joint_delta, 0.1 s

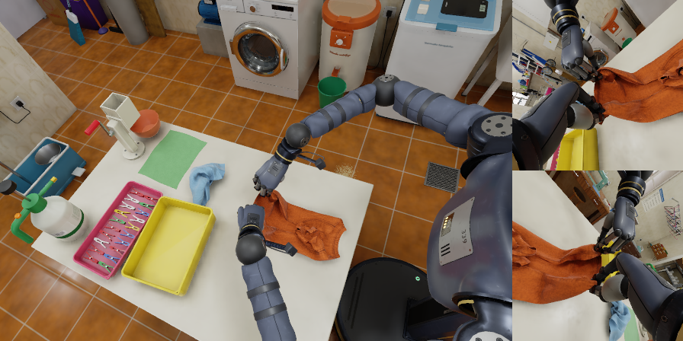R joints 69 41 -78 94 83 -42 -33, 590 -70 1011, 29 9 -95, 22 96 16, 0, tips 16 36 125, 22 51 126, 9 51 127, -12 47 121, -28 49 110. L joints 60 34 -64 93 75 -51 -33, 593 46 1012, 29 -9 -95, -22 96 -16, 0, tips 13 -41 125, 22 -51 126, 4 -53 125, -13 -47 122, -27 -49 110. Torso joints 779. Base. Camera 357 332 1879, 29 -45 -84, -92 -36 -12

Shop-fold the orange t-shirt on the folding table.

R498514499529477508522500t504538481i497479490m497487493r500500500l500500500 L496510501526484503520500t506463480i497523489m500509496r500500500
